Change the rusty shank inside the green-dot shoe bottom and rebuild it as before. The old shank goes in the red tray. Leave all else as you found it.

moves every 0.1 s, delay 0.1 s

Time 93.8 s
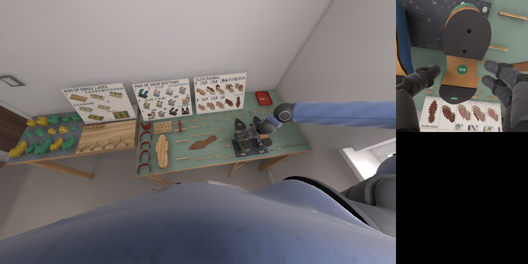C562 R578701349491595529403499475076t500450677i515549678m485549678e680570295

R516487487490504497500e501487501
R522494483485505496500
R524497482484506496500
R523501482484505495500
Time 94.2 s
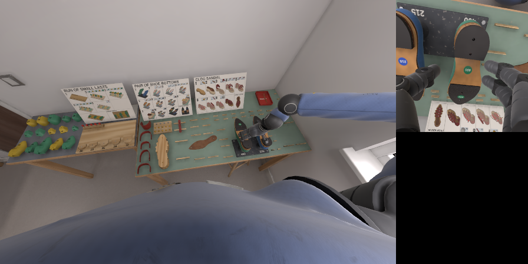C562 R584695345494598518402498479076t500450677i515549678m485549678e681564296

R520502484486505495500
R512505489491503497500
R505509495
R501511497
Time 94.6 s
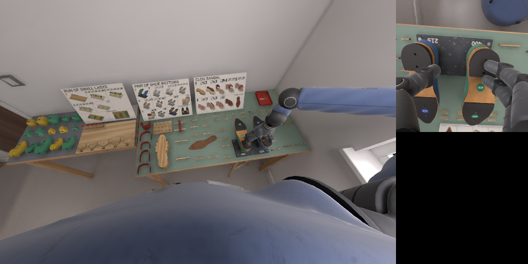C562 R592696338499600500401500485076t500450677i515549678m485549678e680563297

R499509498
R499510498
R500512499
R501512498
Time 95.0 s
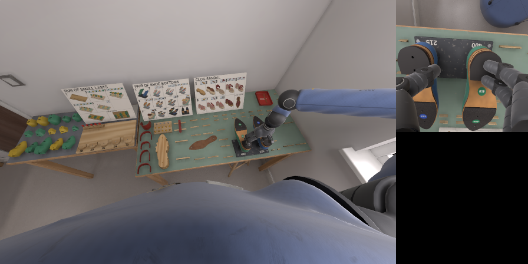C562 R593699338498600499401498485075t500450677i515547677m485547677e680564298

R501511498i500504502m500503502
Rm500504502
Ri500504503
R500509498i500505503m500504503
